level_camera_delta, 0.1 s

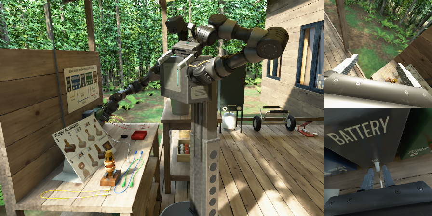R -531 534 1765, -65 76 5, 9 0 100, 25. L 32 33 907, -72 50 -48, -61 -15 78, 110. Base. Camera 1471, -1 23 97, 100 3 0

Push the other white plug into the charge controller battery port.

R529483484501495500500 L501500500 B500500500
